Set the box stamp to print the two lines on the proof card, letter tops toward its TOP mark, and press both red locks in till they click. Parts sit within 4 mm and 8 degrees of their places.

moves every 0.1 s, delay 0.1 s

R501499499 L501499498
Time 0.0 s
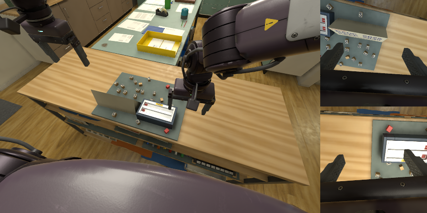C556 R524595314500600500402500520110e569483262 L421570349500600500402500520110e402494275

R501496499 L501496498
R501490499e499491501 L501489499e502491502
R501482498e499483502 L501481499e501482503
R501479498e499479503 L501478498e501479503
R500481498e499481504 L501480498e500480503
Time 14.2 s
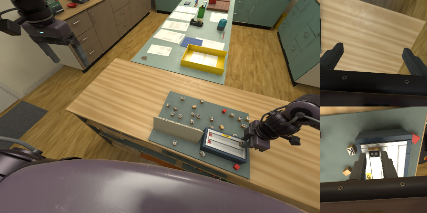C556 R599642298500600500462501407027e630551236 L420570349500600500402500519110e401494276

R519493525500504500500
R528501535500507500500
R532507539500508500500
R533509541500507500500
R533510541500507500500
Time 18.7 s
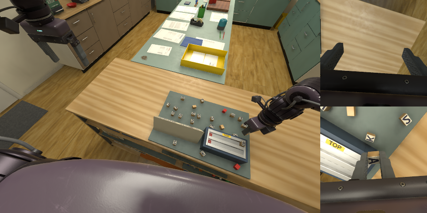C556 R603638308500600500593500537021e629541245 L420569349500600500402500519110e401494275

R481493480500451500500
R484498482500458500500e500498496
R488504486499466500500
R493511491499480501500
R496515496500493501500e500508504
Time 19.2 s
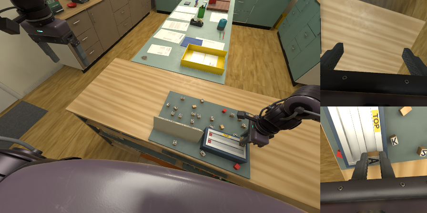C556 R594639299500600500538500592021e630542241 L420570349500600500402500519110e401494276

R499510499e500508503
R500503499500500500500
hold
hold
hold
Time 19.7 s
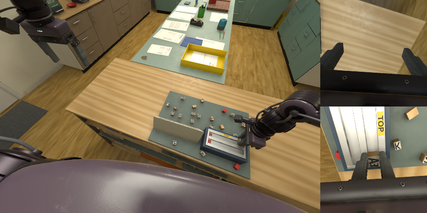C556 R594642299500600500537500593021e629544241 L420570349500600500402500519110e401494275

R499501499
R499503499501499500500
R499504499
R499504499
R500505498
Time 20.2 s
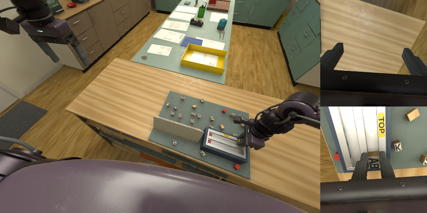C556 R593644299500600501536499593021e629545242 L420570349500600500402500519110e401494275

R500505498
R501504499e499505504
R502503498e500506501
R503502498
R502500498500500499510
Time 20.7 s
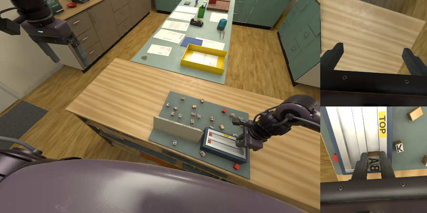C556 R594647299500600501536500593021e630547241 L420570349500600500402500519110e401494275

R500500499500500499506
R500499499500500500500
R500499499
hold
hold
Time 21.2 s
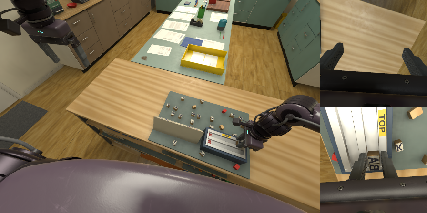C556 R595647299500600500537500593027e630547241 L420570349500600500402500519110e401494276

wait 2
R499491499
R498483501
R496480508500499500500
R492482517500498500506
R485494532500498500500
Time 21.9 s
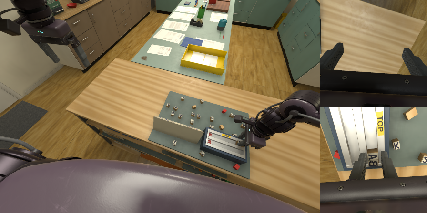C556 R593640302500600501535499593027e629545244 L420570349500600500402500519110e401494276

R479507544500497500500
R476514550500496500500
R476516551500496500500e471500558
R477517547500496500500e468503552
R480518542501496500500e468508544
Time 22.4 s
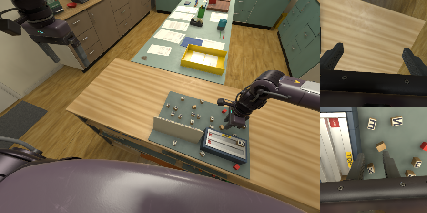C556 R583644324500600500530500595033e620543268 L420570349500600500402500519110e401494275

R487516529501497500500
R493512515501498500500
R498507505
hold
hold
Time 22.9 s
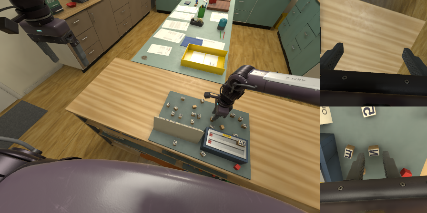C556 R577651338500600500526500597033e610546282 L420569349500600500402500519110e401494275

hold
hold
hold
R500505499500499500500
R499511499500498500500
R499513499
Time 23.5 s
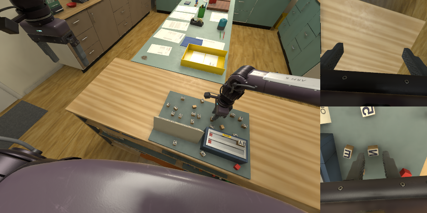C556 R577653338500600500525500597033e609547283 L420569349500600500402500519110e401494275

R500513498
R501510498
R500507499500500500479
R500503499
hold
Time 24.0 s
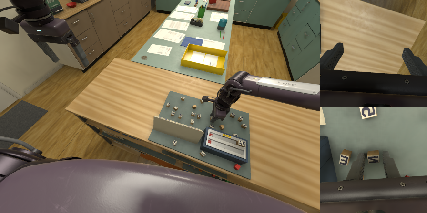C556 R576659338500600500524500597033e608550284 L420569349500600500402500519110e401494275

hold
hold
hold
R501498499
R501493496
R503486491
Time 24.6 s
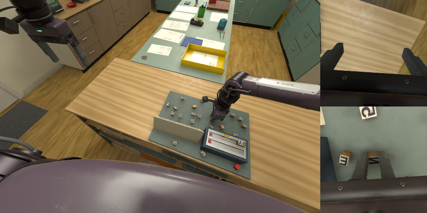C556 R576659338500600500524500597021e608550284 L420569349500600500402500519110e401494275

R508478479500502500500
R512472466500504501500
R515469459500504501500
R517470455500505500500
R518475452499505500500
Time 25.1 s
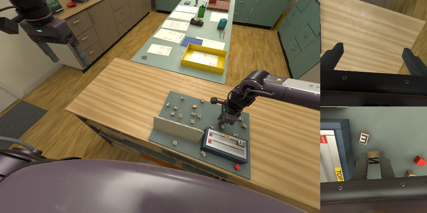C556 R582645323500600501529499596021e622543265 L420569349500600500402500519110e401494275

R518482452499505500500
R515490458499504500500
R512497466499503500500
R507505480499502500500e504502485
R503511492
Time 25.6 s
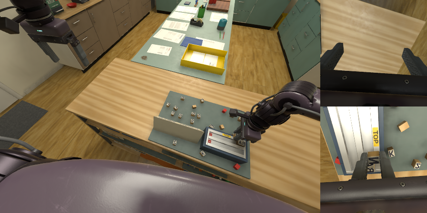C556 R590638302499600500536500593021e629544244 L420569349500600500402500519110e401494276

R500509498
hold
hold
hold
hold
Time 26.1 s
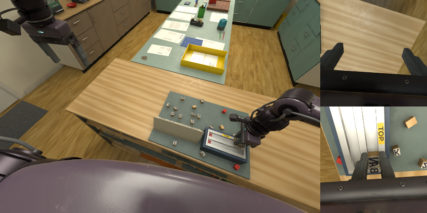C556 R590642301500600500537500593021e629545244 L420570349500600500402500519110e401494275

R500502499
R499504499501501499500
R499505498
R499505498500500500500
R500505499
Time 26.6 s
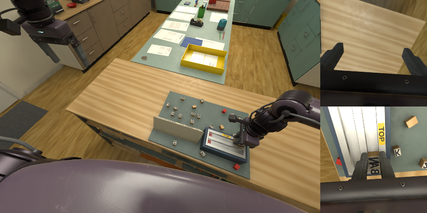C556 R590644300500600500537499593021e629546245 L420570349500600500402500519110e401494275

R501504499
R502504498
R502503498
R502502498
R501501499500500500510
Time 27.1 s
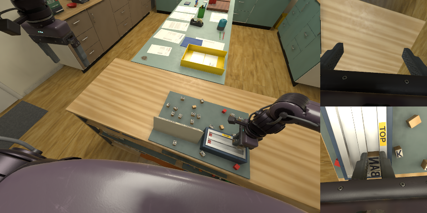C556 R591646300500600500537500593021e629547245 L420570349500600500402500519110e401494275

R500500499500500500506
R500499499
hold
hold
hold
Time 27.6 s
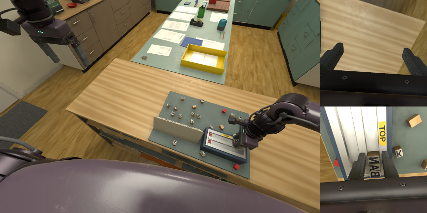C556 R591647300500600500537500593027e629547245 L420570349500600500402500519110e401494275

hold
hold
R500491499500501500500
R501483500500503500500
R504483503500512500500
R506487506500523500506
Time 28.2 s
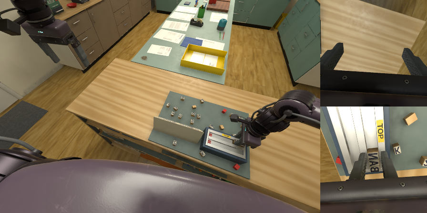C556 R592641301500600500545500589027e629546243 L420570349500600500402500519110e401494276

R510494511500536500500
R513500515500546500500e497497511
R514505516500550500500
R515508516501550500500
R513515514501545500500
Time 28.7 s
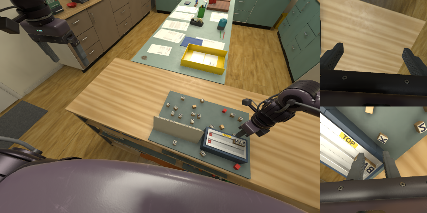C556 R599641309500600500597500526033e629545247 L420569349500600500402500519110e401494275

R510522511500538500500
R506522506500523500500
R503518502500509499500
R500510500501503499500
hold
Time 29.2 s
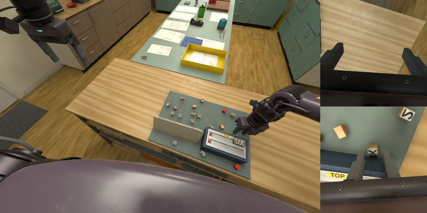C556 R602652312501600500599499488033e627549252 L420569349500600500402500519110e401494275

hold
R500499499
R500501499
R499505500499501501500
R498510500499502501500
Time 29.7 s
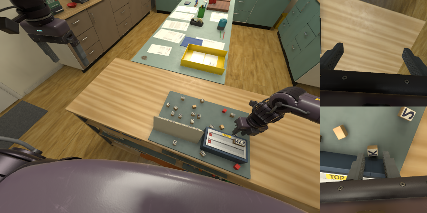C556 R602653313500600500599500487033e627549252 L420569349500600500402500519110e401494275

R499512500e497501509
R499512499
R500509499
R500507499500500500479
R499503499
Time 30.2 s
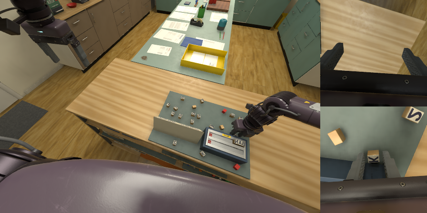C556 R601659313500600499599500486033e626551255 L420570349500600500402500519110e401494275

hold
hold
R500499499
hold
R500498499
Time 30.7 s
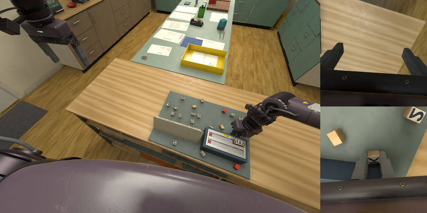C556 R601659313500600499599500486021e626551255 L420570349500600500402500519110e401494275

R500492499
R499482499
R498469498500497500500
R497459497500492500500
R492462493500480500500
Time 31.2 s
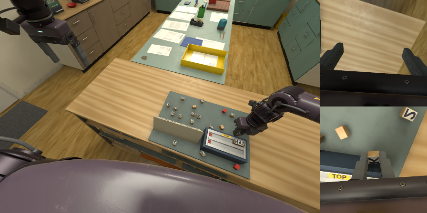C556 R601647313500600500600500492021e628547250 L420570349500600500402500519110e401494275

R487472489500467500500
R484481487500458500500e499491498
R482488486499454500500
R481492485500452500500
R481495485500452500500
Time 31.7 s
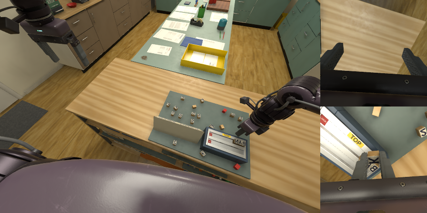C556 R592636306500600500576500565021e628543247 L420569349500600500402500519110e401494275

R484500487500460500500
R488506490500470501500
R493512494500482501500
R498514498500493500500
R500509499500498500500e498497507
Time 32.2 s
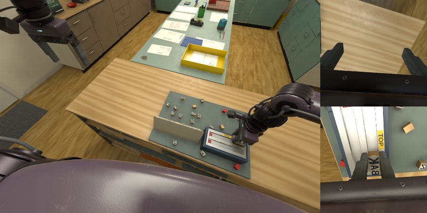C556 R587640302500600500537500593021e628544248 L420569349500600500402500519110e401494275

Re499497503
hold
R499500498
hold
R500502498
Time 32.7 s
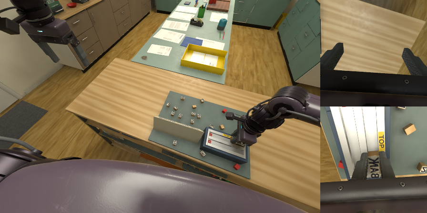C556 R586642302499600500536500593021e628544248 L420570349500600500402500519110e401494275

R500504498500501499500
R499505498
R499504499
R500504499
R500505498
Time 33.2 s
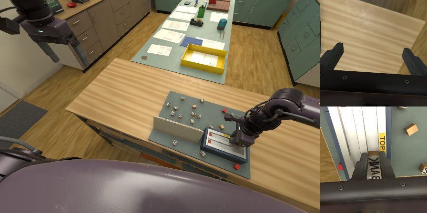C556 R586644302500600500537500593021e628545249 L420570349500600500402500519110e401494275

R501505498
R503504498
R503502498
R501500498500500500510
R500500498500500500506
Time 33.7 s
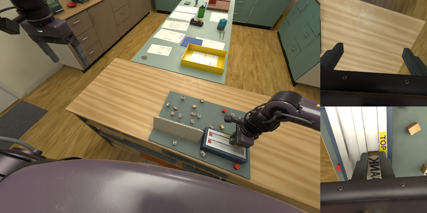C556 R587646301500600500537500593021e628545249 L420570349500600500402500519110e401494275

R500500499
hold
hold
hold
hold
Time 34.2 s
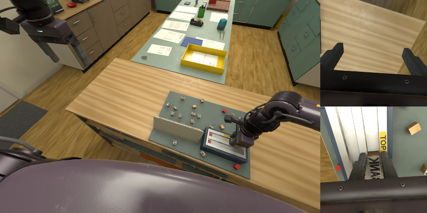C556 R587646301500600500537500593027e628546249 L420570349500600500402500519110e401494275

hold
R500492499
R500484500500499500500
R500479506500495500500
R499481515500490500506
R499494529500481500500
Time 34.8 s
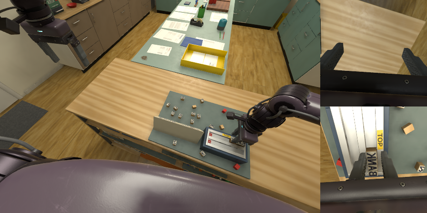C556 R587639305500600500530500595027e628543250 L420570349500600500402500519110e401494276

R499510540500474500500
R499523541500474500500e481499544
R499528535500477500500
R500523522501485500500
R500516509501493500500
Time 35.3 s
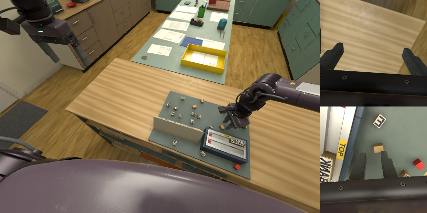C556 R587650324500600499488501599033e620544268 L420570349500600500402500519110e401494274

R500508501501497500500
R500502499
hold
hold
hold
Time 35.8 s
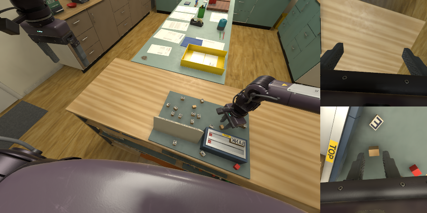C556 R587652325500600500485500599033e619545270 L420570349500600500402500519110e401494275

hold
hold
R501505498
R501511499
R501514499
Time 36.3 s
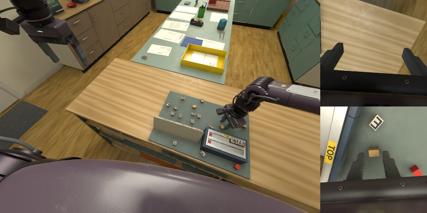C556 R587654325500600500485500599033e619545270 L420570349500600500402500519110e401494275

R501513500500501500500
R500510499
R500506499500500500479
R500503499
hold
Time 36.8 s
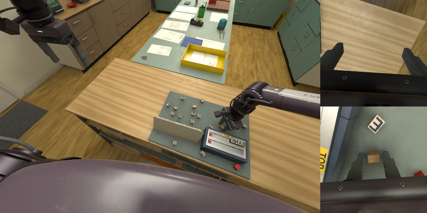C556 R587660325500600499486501599033e618548272 L420570349500600500402500519110e401494275

hold
hold
hold
R500498498
R500492497
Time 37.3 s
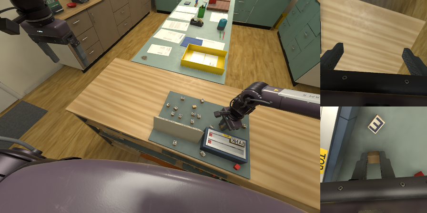C556 R587659325500600499486501599021e618548271 L420570349500600500402500519110e401494275

R499484496501502500500
R498472490501507500500
R497462483500512500500
R495460473499517500500
R493465465499522500500
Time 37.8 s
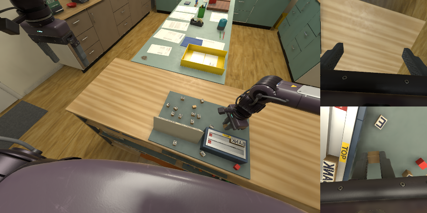C556 R586644317500600500503500600021e623543262 L420570349500600500402500519110e401494275

R492479463500525500500
R493494465499524500500e508501480
R495506477499516500500e503502492
R498511490500507500500
R499508496
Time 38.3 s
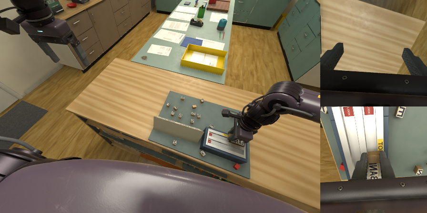C556 R583640304500600500536500593021e627543253 L420570349500600500402500519110e401494276

hold
R500500498500500500500
hold
hold
hold
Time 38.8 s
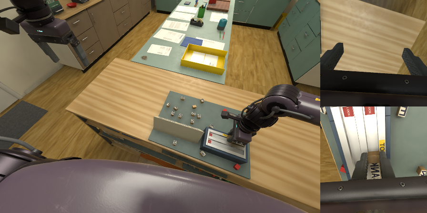C556 R583641303500600500537500593021e627544252 L420570349500600500402500519110e401494275

R500500500
hold
hold
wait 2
R500502499
R499504499
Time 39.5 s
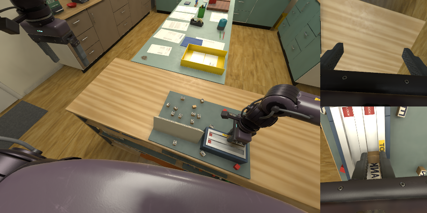C556 R583642304500600500537500593021e627544253 L420570349500600500402500519110e401494275

R499505499
R500505499
R500505499
R501504498
R502506498
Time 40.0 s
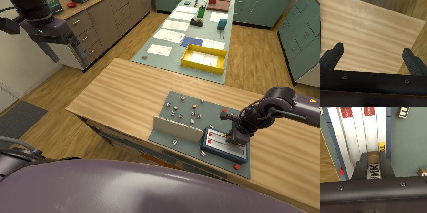C556 R582644304500600500537500593021e627545253 L420570349500600500402500519110e401494275

R503506498
R503502499
R502500498500501500510
R501499499500501500506
R500499499
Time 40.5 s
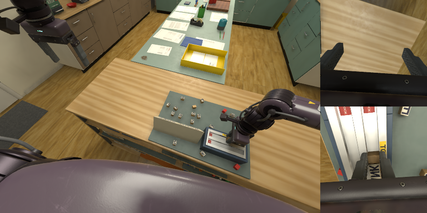C556 R584646303500600499538500593021e627545253 L420570349500600500402500519110e401494275

hold
hold
hold
hold
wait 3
R500491499
